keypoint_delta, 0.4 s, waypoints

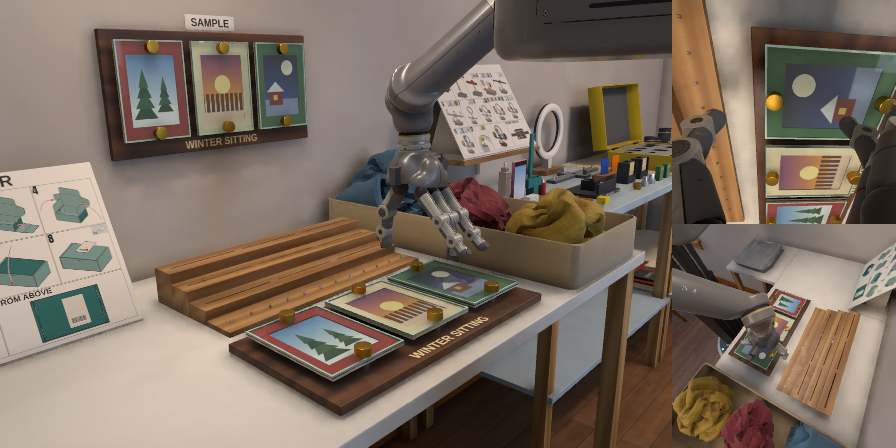R 146 308 1026, 4 100 -4, 69 -5 -72, 133, tips 0 -80 176, 30 119 162, 0 76 178, -30 122 160. Camera 401, -1 25 97, 100 3 0

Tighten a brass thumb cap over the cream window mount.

R500499472511499472490503532t500512500i500506494m500481500r500503497
